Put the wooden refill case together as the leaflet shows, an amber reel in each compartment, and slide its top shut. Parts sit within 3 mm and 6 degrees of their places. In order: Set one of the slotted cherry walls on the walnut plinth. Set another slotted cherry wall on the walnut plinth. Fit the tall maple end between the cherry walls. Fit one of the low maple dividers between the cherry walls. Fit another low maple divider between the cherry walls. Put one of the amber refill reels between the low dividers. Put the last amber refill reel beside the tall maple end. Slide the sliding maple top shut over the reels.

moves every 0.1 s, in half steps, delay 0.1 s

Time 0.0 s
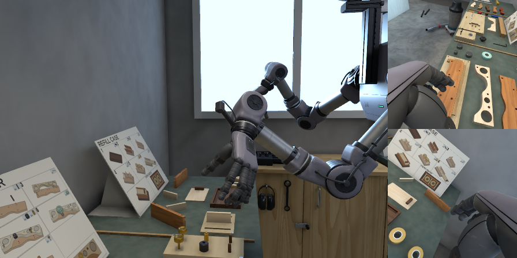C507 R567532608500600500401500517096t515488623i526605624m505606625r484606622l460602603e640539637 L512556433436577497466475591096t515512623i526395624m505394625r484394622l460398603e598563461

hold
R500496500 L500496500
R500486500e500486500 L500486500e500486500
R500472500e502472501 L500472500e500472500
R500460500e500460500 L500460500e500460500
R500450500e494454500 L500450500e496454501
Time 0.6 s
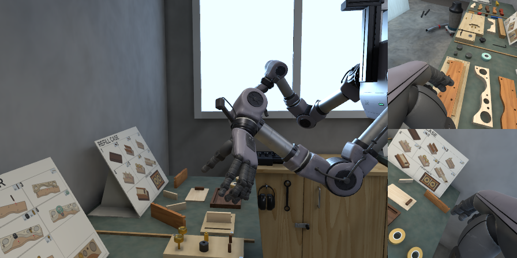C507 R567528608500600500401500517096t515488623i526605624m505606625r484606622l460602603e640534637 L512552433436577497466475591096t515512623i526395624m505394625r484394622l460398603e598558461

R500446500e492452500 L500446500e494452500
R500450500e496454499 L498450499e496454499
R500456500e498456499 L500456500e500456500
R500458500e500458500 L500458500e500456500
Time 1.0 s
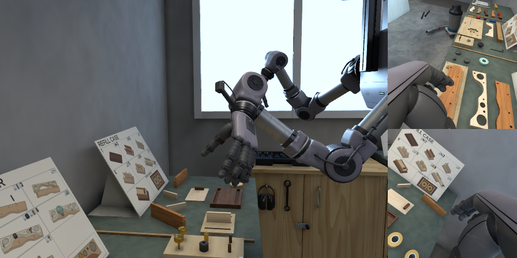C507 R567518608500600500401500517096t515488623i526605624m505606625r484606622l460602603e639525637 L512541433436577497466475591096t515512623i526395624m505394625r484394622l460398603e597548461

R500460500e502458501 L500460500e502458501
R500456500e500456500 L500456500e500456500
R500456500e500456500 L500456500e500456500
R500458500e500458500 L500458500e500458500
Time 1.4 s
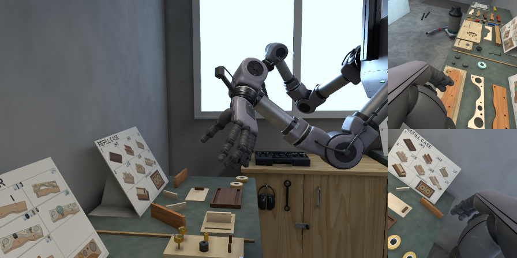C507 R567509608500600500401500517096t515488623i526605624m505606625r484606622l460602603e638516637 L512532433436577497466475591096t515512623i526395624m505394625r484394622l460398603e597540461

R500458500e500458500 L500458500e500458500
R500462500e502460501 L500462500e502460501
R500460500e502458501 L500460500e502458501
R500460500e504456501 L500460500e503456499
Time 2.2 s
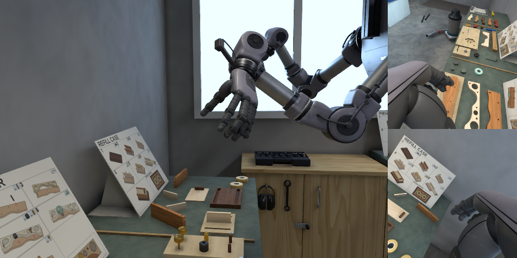C507 R567495608500600500401500517096t515488623i526605624m505606625r484606622l460602603e640502637 L512518433436577497466475591096t515512623i526395624m505394625r484394622l460398603e598525461

hold
hold
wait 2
Rr500495501
Rr502472499l503485506
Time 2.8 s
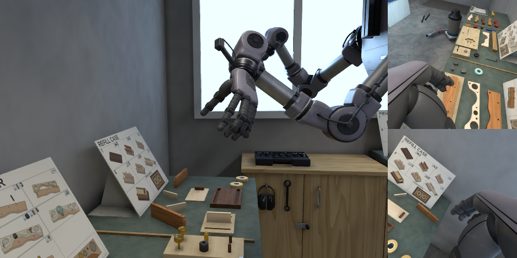C507 R567495608500600500401500517096t515488623i526605624m505606625r484606622l460602603e640502637 L512518433436577497466475591096t515512623i526395624m505394625r484394622l460398603e598525461

Rr505440477l510455501
Rr504441451l513437477
Rr502465451l509453453
Rr500491467
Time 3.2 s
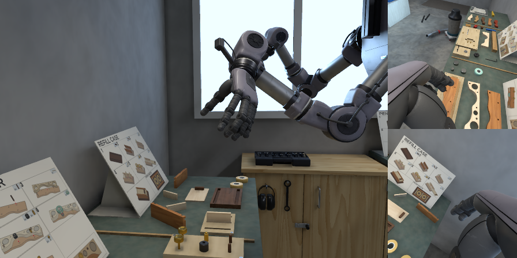C507 R567495608500600500401500517096t515488623i526605624m505606625r489542588l472546595e640502637 L512518433436577497466475591096t515512623i526395624m505394625r484394622l460398603e598525461

Rr500500488l500498479
Rr500500494l500499494
Rl500500496 B501501502
Rl500501497 B507505511
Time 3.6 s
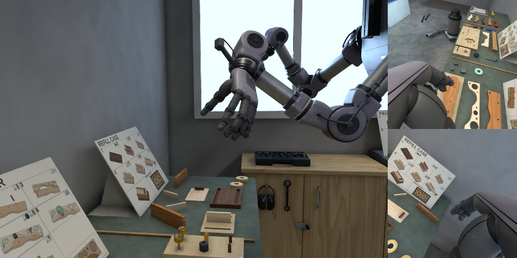C507 R567495608500600500401500517096t515488623i526605624m505606625r489540567l473536562e640502637 L512518433436577497466475591096t515512623i526395624m505394625r484394622l460398603e598525461

B515512525
B524520541
B531527553
B538533564
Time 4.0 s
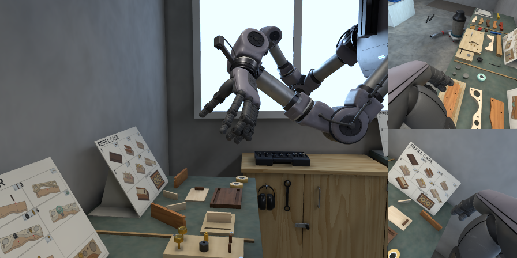C507 R552495595500600500400500509096t515488623i526605624m505606625r489540566l473537560e618502627 L512518416436577492459475587096t515512623i526395624m505394625r484394622l460398603e594525448

B542538571
B544540575
B544540577
B542538574
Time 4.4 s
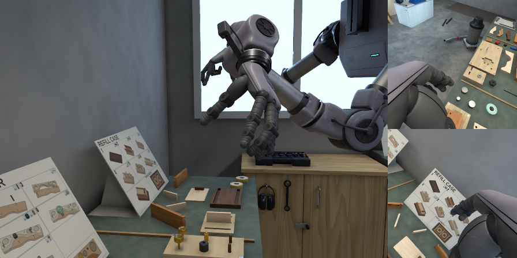C507 R518495555500600500401500488096t515488623i526605624m505606625r489540566l473538560e575502600 L515518372439577479442475577096t515512623i526395624m505394625r484394622l460398603e590525420

B539535568
B534531560
B528525549
B519517534
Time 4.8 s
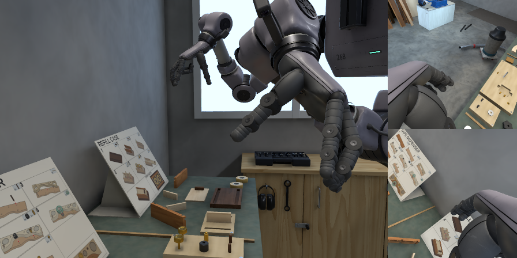C507 R497495518500600500404500471096t515488623i526605624m505606625r489540566l473538560e550502576 L526518337444577469430475566096t515512623i526395624m505394625r484394622l460398603e590525401

B511508518
hold
hold
hold
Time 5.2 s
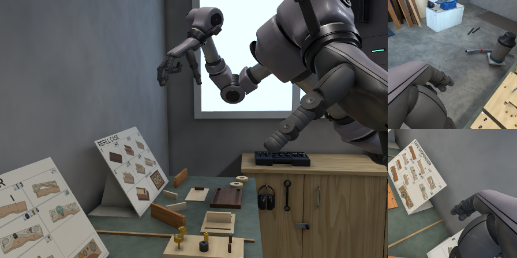C507 R491495504500600500406500465096t515488623i526605624m505606625r489540566l473538560e540502565 L531518324446577466425475561096t515512623i526395624m505394625r484394622l460398603e592525392

hold
hold
hold
hold
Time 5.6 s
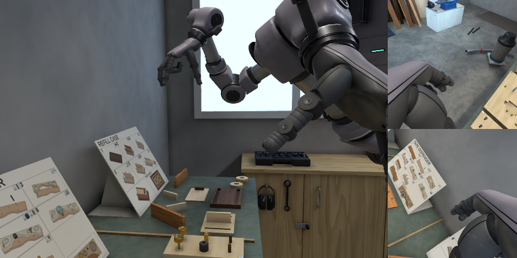C507 R492495504500600500406500465096t515488623i526605624m505606625r489540566l473538560e540502565 L531518325446577466425475561096t515512623i526395624m505394625r484394622l460398603e592525392

R501500498498500499500
R502502492494502498500
R502504486489502496500
R505504478480504496500
R507504471473506494500
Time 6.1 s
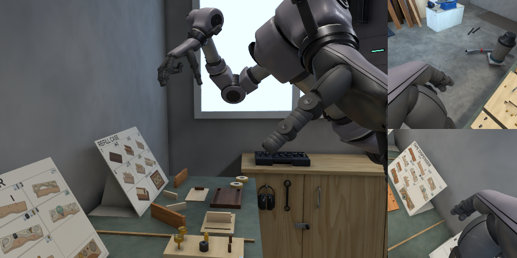C507 R492495502502600494406500466096t515488623i526605624m505606625r489540566l473538560e541502566 L531518325446577466425475561096t515512623i526395624m505394625r484394622l460398603e591525392

R509504463466508489500
R512500456457510484500
R516496450450512478500
R518490449443514474500
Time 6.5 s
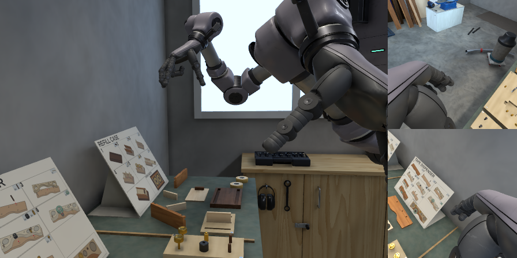C507 R494496494507596473404499471096t515488623i526605624m505606625r489540566l473538560e543504567 L531518325446577466425475561096t515512623i526395624m505394625r484394622l460398603e591525392

R521482448436518465500
R521472452432522458500
R516462457426524449500
R509452465420528441500
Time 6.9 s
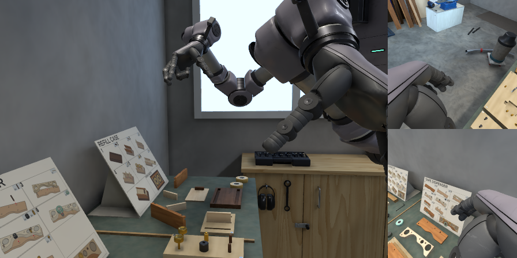C507 R499490481523567429403515482096t515488623i526605624m505606625r489540566l473538560e549506572 L531518325446577466425475561096t515512623i526395624m505394625r484394622l460398603e592525392

R501442477415532429500
R488434492410534419500
R469436511410534413500
R452440533408536406500
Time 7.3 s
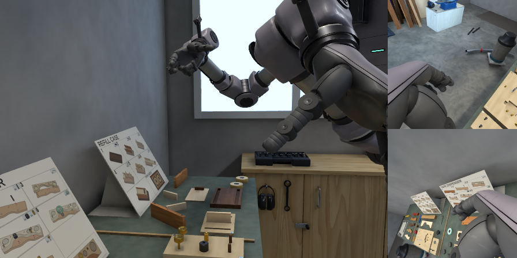C507 R498475476521501402417553482096t515488623i526605624m505606625r489540566l473538560e556507577 L531518325446577466425475561096t515512623i526395624m505394625r484394622l460398603e592525392

R432450556405538397500
R417468577403538394500
R405492596399538393500
R396520616396542390500
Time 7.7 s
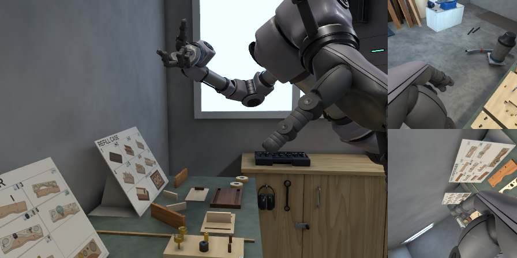C507 R482464489473440424461579452096t515488623i526605624m505606625r489540566l473538560e563507582 L531518325446577466425475561096t515512623i526395624m505394625r484394622l460398603e592525392

R395550633394544391500
R406578640396548398500
R417606650393552399500
R439626653395556406500
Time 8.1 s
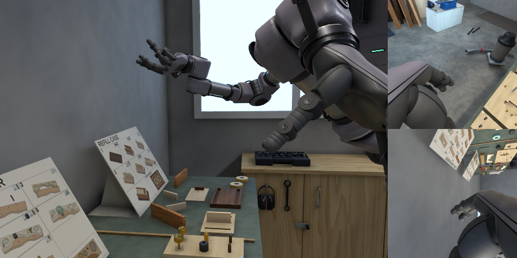C507 R459475518413452488489544411096t515488623i526605624m505606625r489540566l473538560e570506587 L531518325446577466425475561096t515512623i526395624m505394625r484394622l460398603e592525392

R460646655397562413500
R485652646406566424500
R508652641414570433500
R530650631421574439500
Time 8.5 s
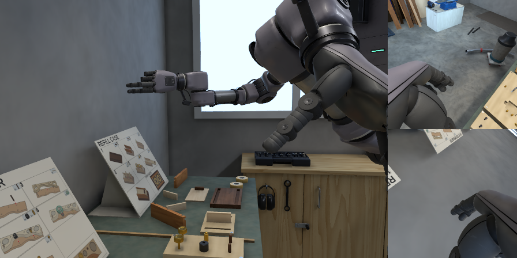C507 R451507551410520540458491410096t515488623i526605624m505606625r489540566l473538560e576503591 L531518325446577466425475561096t515512623i526395624m505394625r484394622l460398603e592525392

R548646622427576446500
R562634610437576453500
R572620598447576460500
R577604587456572465500
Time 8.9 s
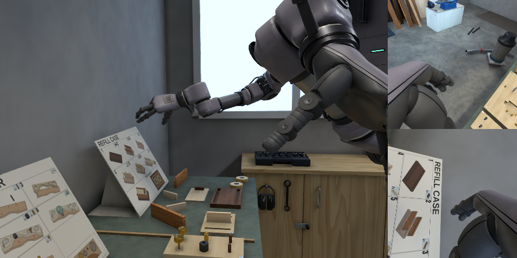C507 R463538576453570553414478453096t515488623i526605624m505606625r489540566l473538560e581500594 L531518325446577466425475561096t515512623i526395624m505394625r484394622l460398603e592525392

R577590575463568472500
R572572565474560477500
R567560553479554479500
R560548542485544483500
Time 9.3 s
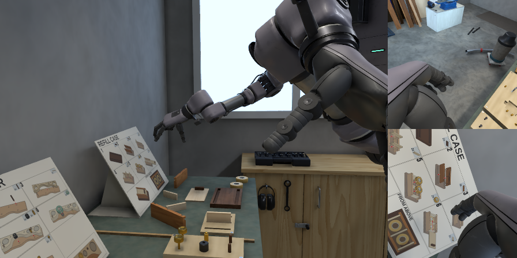C507 R480557590492588546400490501096t515488623i526605624m505606625r489540566l473538560e583497596 L531518325446577466425475561096t515512623i526395624m505394625r484394622l460398603e591525392

R547534531489534488500
R535524523494526492500
R523512514497516495500
R511506506499508496500
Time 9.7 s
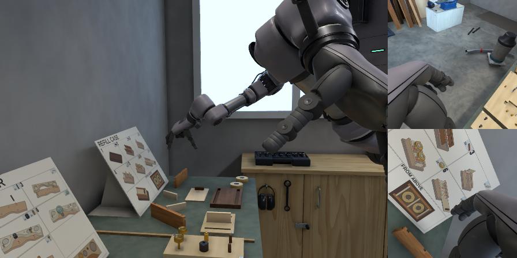C507 R489564596509591539403499524096t515488623i526605624m505606625r489540566l473538560e584496597 L531518325446577466425475561096t515512623i526395624m505394625r484394622l460398603e591525392

hold
hold
hold
hold
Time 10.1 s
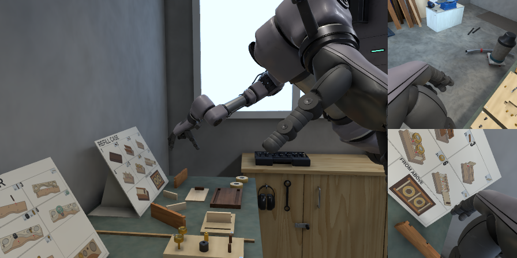C507 R490564597511591539404500526096t515488623i526605624m505606625r489540566l473538560e584497597 L531518325446577466425475561096t515512623i526395624m505394625r484394622l460398603e591525392

hold
R497512510t500502501i500498501m500498500
R494528519t500505501i499495501m500494500
R489546528t500508501i499492501m500491500
R487554536502500501500t500510501i499490500m500490500
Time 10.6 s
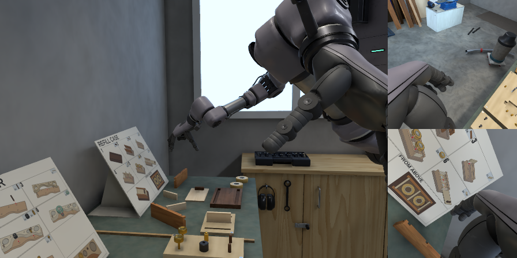C507 R489568599511591539404501526096t515491624i526602625m505603625r489540566l473538560e585503593 L531518325446577466425475561096t515512623i526395624m505394625r484394622l460398603e591525392

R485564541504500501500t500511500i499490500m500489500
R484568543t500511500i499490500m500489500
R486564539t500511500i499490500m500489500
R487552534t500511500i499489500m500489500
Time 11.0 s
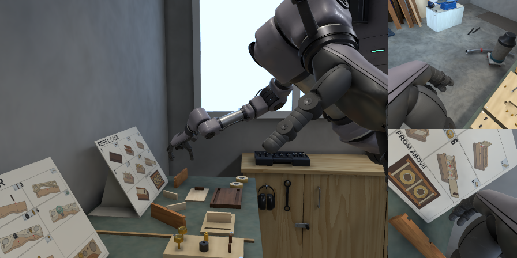C507 R486581608512591540404501527070t515504624i524589626m505589625r489540566l473538560e583515583 L531518325446577466425475561096t515512623i526395624m505394625r484394622l460398603e591525392

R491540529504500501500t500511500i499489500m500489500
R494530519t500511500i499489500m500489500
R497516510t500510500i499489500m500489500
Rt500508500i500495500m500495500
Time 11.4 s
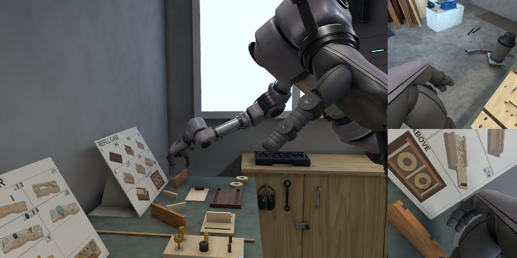C507 R484589613511590541404500527043t515517624i523575626m505576625r489540566l473538560e580519578 L531518325446577466425475561096t515512623i526395624m505394625r484394622l460398603e591525392

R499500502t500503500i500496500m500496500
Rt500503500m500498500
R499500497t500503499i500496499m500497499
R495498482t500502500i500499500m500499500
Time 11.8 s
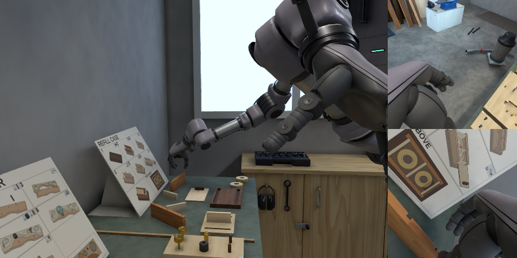C507 R484589613511590542404500527032t515523625i523570626m505570625r489540566l473538560e579520578 L531518325446577466425475561096t515512623i526395624m505394625r484394622l460398603e591525392

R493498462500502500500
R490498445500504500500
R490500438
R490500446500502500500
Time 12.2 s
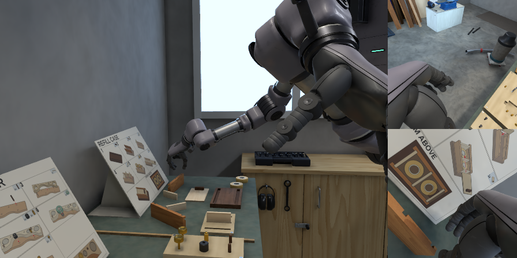C507 R483589605512590542404500528030t515525624i522569626m505569625r489540566l473538560e579523573 L531518325446577466425475561096t515512623i526395624m505394625r484394622l460398603e591525392

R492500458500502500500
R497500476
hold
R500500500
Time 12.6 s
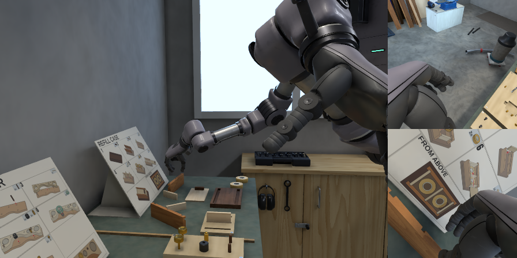C507 R482589597512590541404499529030t515525624i522569626m505569625r489540566l473538560e579526570 L531518324446577466425475561096t515512623i526395624m505394625r484394622l460398603e591525392

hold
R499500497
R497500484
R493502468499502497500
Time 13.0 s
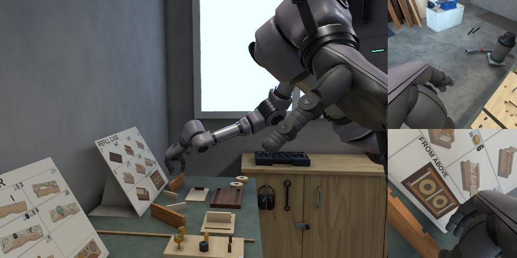C507 R481589597512590541404499529030t515525624i522569626m505569625r489540566l473538560e579526569 L531518325446577466425475561096t515512623i526395624m505394625r484394622l460398603e591525392

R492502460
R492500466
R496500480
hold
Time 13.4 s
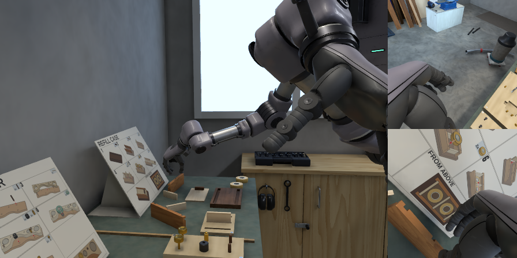C507 R480589590513590541405501530030t515525624i522569626m505569625r489540566l473538560e577529565 L531518325446577466425475561096t515512623i526395624m505394625r484394622l460398603e591525392

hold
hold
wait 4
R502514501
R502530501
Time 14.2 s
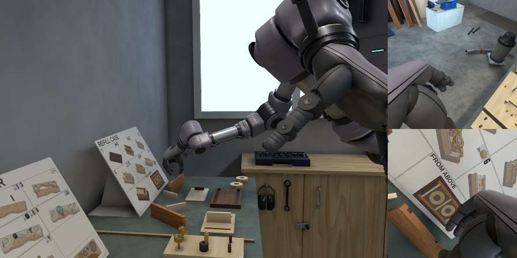C507 R480590590513590541405501530030t515525624i522569626m505569625r489540566l473538560e577529564 L531518325446577466425475561096t515512623i526395624m505394625r484394622l460398603e591525392

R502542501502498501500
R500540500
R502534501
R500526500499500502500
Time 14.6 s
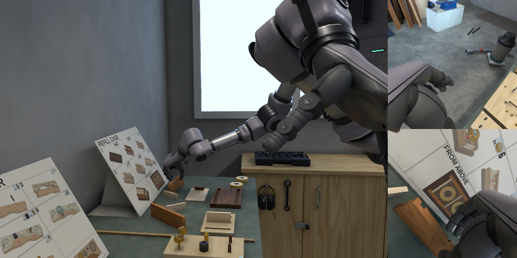C507 R480598590513590542404500529030t515525624i522569626m505569625r489540566l473538560e576531560 L531518325446577466425475561096t515512623i526395624m505394625r484394622l460398603e591525392

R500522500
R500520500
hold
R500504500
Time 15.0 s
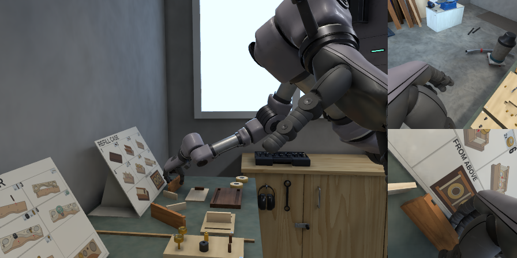C507 R480601590512590541404500529030t515525624i522569626m505569625r489540566l473538560e575532558 L531518325446577466425475561096t515512623i526395624m505394625r484394622l460398603e591525392

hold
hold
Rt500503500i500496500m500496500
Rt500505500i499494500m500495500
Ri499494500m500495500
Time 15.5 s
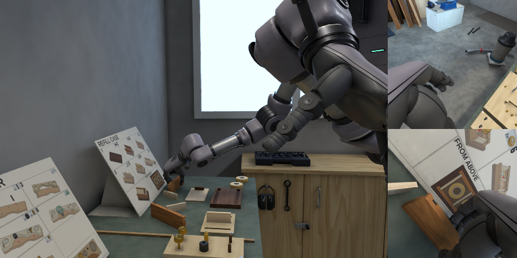C507 R480601590512590541404500529024t515527625i522566626m505566625r489540566l473538560e575532558 L531518325446577466425475561096t515512623i526395624m505394625r484394622l460398603e591525392

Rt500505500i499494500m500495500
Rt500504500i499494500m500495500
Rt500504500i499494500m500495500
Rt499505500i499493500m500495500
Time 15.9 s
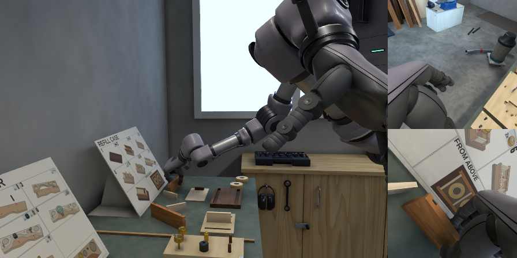C507 R480601590512590541404500529013t516532625i521559626m505561625r489540566l473538560e575532558 L531518325446577466425475561096t515512623i526395624m505394625r484394622l460398603e591525392

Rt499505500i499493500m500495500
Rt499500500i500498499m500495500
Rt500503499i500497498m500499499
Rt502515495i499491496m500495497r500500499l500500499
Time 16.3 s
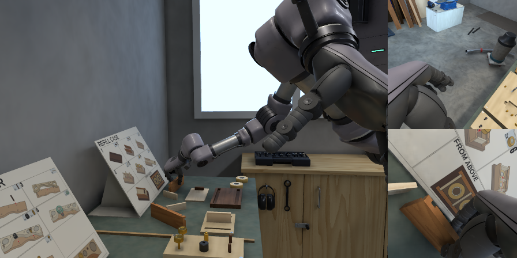C507 R480601590512590541404500529010t514532625i521556626m505556626r489540566l473538560e575532558 L531518325446577466425475561096t515512623i526395624m505394625r484394622l460398603e591525392

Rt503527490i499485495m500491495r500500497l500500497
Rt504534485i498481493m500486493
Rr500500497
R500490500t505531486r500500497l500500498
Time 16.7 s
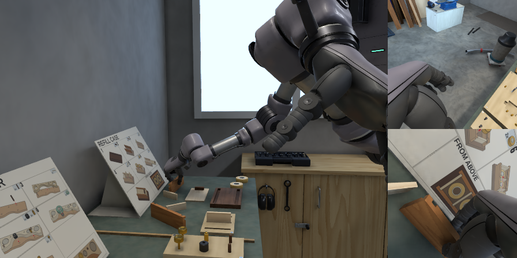C507 R480601590512590541404500529006t514535624i521555626m505557625r489540563l473538557e575532558 L531518325446577466425475561096t515512623i526395624m505394625r484394622l460398603e591525392

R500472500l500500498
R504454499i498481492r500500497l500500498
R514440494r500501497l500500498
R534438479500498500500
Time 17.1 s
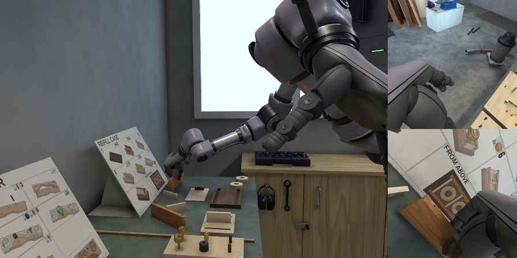C507 R481593589512590541404499529006t514535624i521555626m505557625r489540559l473538555e579530563 L531518325446577466425475561096t515512623i526395624m505394625r484394622l460398603e591525392

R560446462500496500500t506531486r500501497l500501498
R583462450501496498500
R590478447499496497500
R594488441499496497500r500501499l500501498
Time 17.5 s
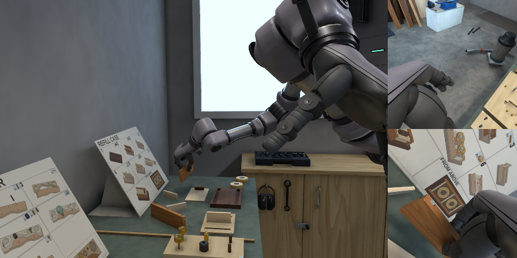C507 R496584580511590542403499526006t514535624i521555626m505556625r488541556l473538553e593527572 L531518325446577466425475561096t515512623i526395624m505394625r484394622l460398603e592525392

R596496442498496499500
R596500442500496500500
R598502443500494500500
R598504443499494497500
